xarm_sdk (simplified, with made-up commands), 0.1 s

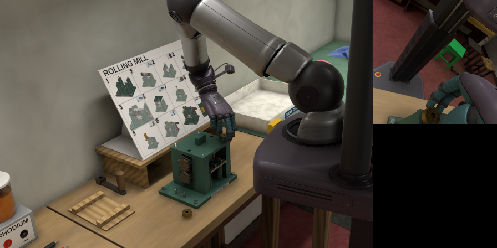R 386 -201 157, 0 0 -100, -87 50 0, 18, tips 15 30 124, 24 64 125, 6 62 125, -10 40 63, -21 39 57. Camera -195 950 798, 48 -77 -42, -86 -50 -6
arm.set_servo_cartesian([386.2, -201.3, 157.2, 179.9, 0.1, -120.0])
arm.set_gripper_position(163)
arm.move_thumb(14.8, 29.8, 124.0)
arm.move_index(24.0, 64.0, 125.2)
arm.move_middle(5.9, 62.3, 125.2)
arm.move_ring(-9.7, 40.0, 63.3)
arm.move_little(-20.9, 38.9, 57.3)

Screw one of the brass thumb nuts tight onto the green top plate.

arm.set_servo_cartesian([386.3, -201.5, 157.8, 179.9, 0.0, -128.8])
arm.set_gripper_position(28)
arm.move_thumb(16.1, 43.2, 120.3)
arm.move_index(23.0, 56.7, 123.3)
arm.move_middle(5.7, 56.8, 122.9)
arm.move_ring(-9.7, 40.0, 60.3)
arm.move_little(-20.2, 39.6, 55.2)
